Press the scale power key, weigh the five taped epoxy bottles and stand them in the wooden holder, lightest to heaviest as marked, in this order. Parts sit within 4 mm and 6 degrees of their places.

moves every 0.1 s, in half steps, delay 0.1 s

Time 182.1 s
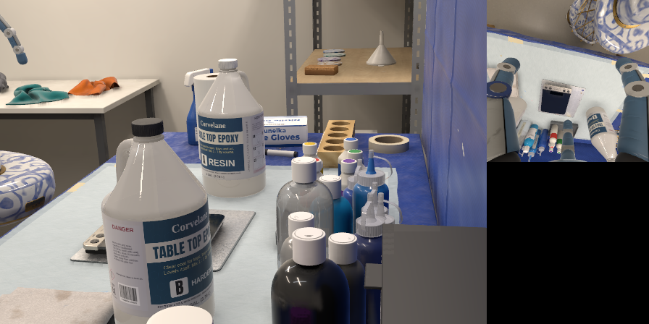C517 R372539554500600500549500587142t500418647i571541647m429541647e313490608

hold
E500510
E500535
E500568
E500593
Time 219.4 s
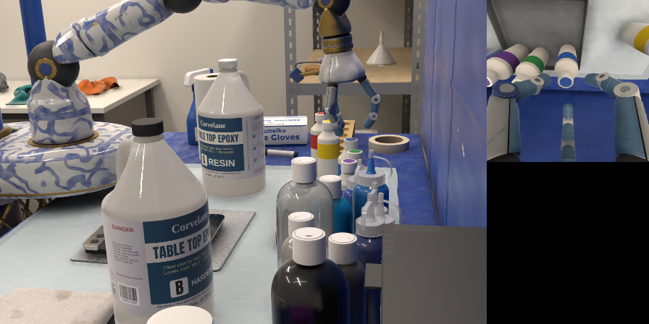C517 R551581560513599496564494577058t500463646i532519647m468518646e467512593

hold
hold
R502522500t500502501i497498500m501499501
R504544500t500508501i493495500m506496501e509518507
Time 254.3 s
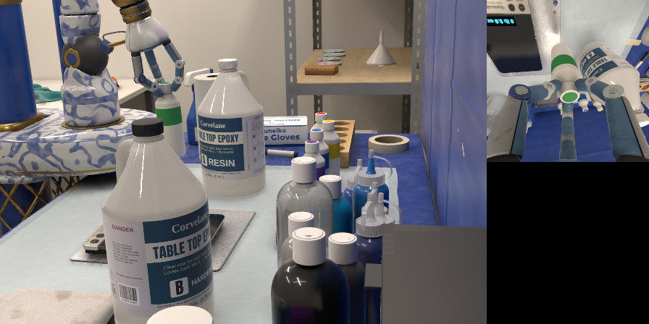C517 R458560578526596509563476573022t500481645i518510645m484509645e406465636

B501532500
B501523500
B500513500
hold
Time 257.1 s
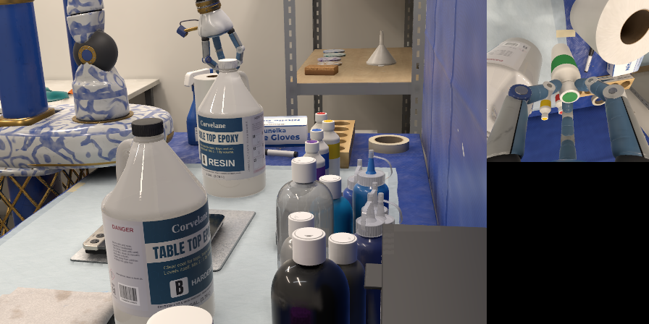C517 R491563650522597507572479566022t500481645i518510645m484509645e406465655

R586508571
R587510573
R587510573
R585510575
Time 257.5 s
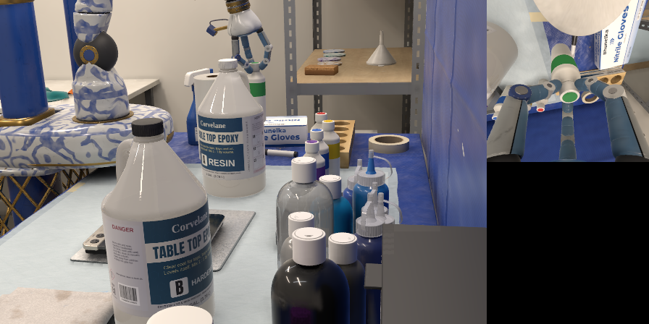C517 R509565665522597507572479566022t500481645i518510645m484509645e423467655

R585510575
R585512573
R587512573
R587512573
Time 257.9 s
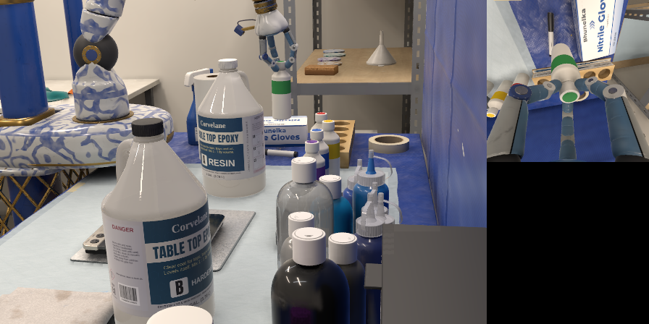C517 R529567682522597508572479566022t500481645i518510645m484509645e441473658

R587512573
R587512573
R585512573m527486482
R585518573
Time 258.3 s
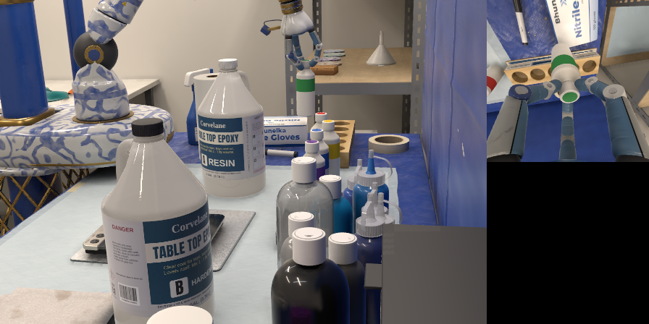C517 R545569696521597508572479566022t500481645i518510645m484509645e457485666

R584524571
R582532567
R573534562
R558528548
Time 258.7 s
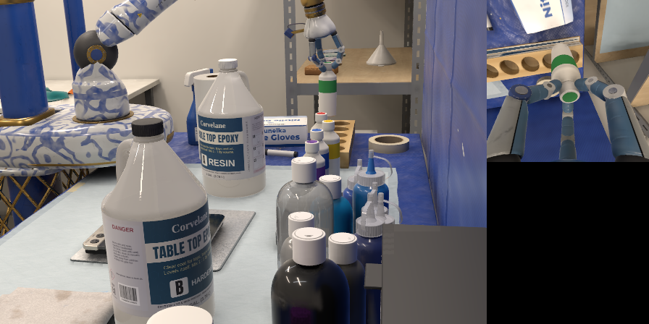C517 R562575710521597508573479565022t500481645i518510645m484509645e473505675

R540520532
R522510516
R509504505500500498500
hold
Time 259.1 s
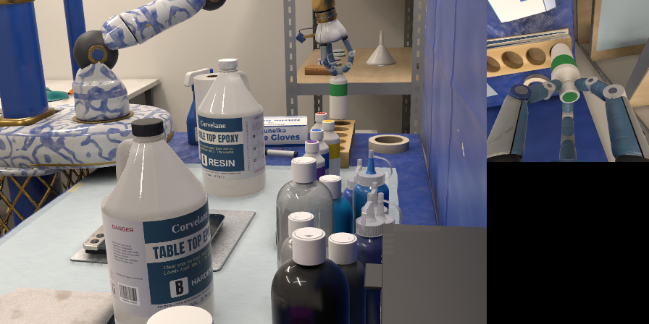C517 R567578714522597508572478565022t500481645i518510645m484509645e477516679

hold
R505504493500500498500
R511512489500500496500
R509520491
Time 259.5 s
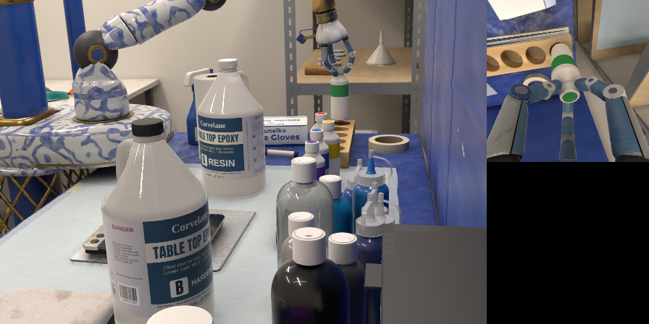C517 R568579713523597508572478565022t500481645i518510645m484509645e478516679

R504526496
R500534498
R500538498
R500536498
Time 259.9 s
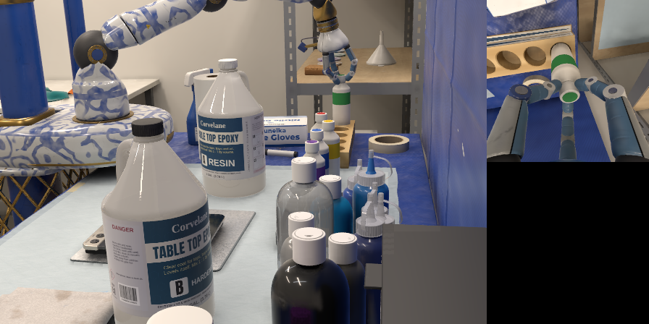C517 R569586712524597508572477566022t500481645i518510645m484509645e478517679

R500528498
R500516500
hold
hold
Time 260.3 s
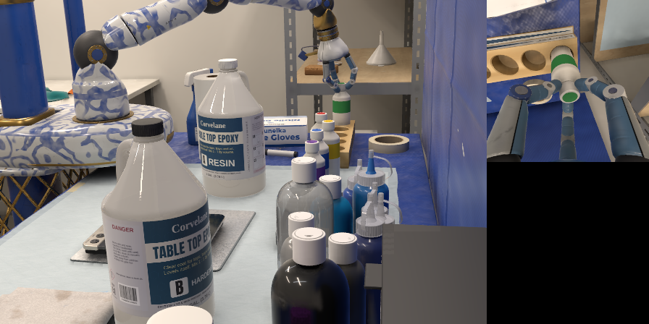C517 R569590712524597508572477566022t500481645i518510645m484509645e478518679

hold
R500498500t500512494i484491491m514492492
R500496500t500499500i499500500m501500500
Ri501500500m499500500
Rt500499500i501501500m499501500
Rt500499500i501501500m499501500
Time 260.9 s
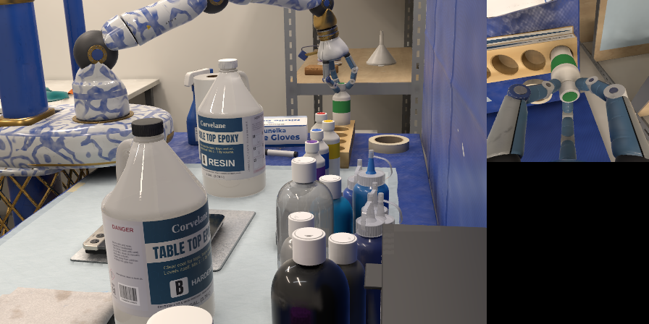C517 R569589712524597508572477566027t500479646i520511646m481510646e478518679

Rt500498500i501501500m499501500
Rt500490500i508505500m492505500
R500496500t500486500i511507500m488507500
R500480498t500488501m489507501
R498462496t500493501m493504501
